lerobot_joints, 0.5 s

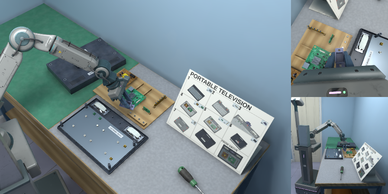R joints 58 53 -53 95 38 29 16, -50 -619 93, -37 -32 -87, -69 72 3, 29. Torso joints 544. Base. Camera -960 -157 1286, 56 -35 -75, -53 -85 -1
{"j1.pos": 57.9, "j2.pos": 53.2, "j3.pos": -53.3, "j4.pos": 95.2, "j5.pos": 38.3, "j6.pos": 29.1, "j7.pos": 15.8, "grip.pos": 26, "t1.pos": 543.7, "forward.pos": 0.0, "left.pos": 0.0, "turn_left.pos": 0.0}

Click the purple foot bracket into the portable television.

{"j1.pos": 41.5, "j2.pos": 67.0, "j3.pos": -70.3, "j4.pos": 105.2, "j5.pos": 40.6, "j6.pos": 32.9, "j7.pos": 46.7, "grip.pos": 0, "t1.pos": 543.6, "forward.pos": 0.0, "left.pos": 0.0, "turn_left.pos": 0.0}
